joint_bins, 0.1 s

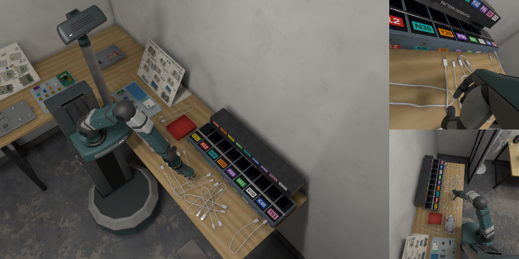R joints -33 43 112 -1 -1, 479 293 62, -16 -11 -98, 82 54 -20, 10, tips 17 29 107, 18 64 108, 7 43 74. Torso joints 711. Base. Camera 1183 -140 1703, -46 34 -82, 63 78 -3

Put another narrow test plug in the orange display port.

135 132 118 134 129 26 128 128 128 128 128 128 128 128 128 128 128 128 128
